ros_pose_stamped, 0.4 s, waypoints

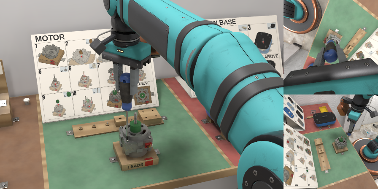R 491 -55 256, 1 -1 -100, 87 50 0, 33. Camera -180 280 655, 76 -43 -49, -48 -88 2
pose: {position: {x: 0.4913, y: -0.0549, z: 0.2562}, orientation: {x: 0.502, y: 0.865, z: -0.003, w: 0.006}}
gripper: {position: 0.0330}

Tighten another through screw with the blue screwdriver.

pose: {position: {x: 0.4949, y: -0.0549, z: 0.2541}, orientation: {x: 0.863, y: 0.506, z: -0.001, w: 0.000}}
gripper: {position: 0.0007}
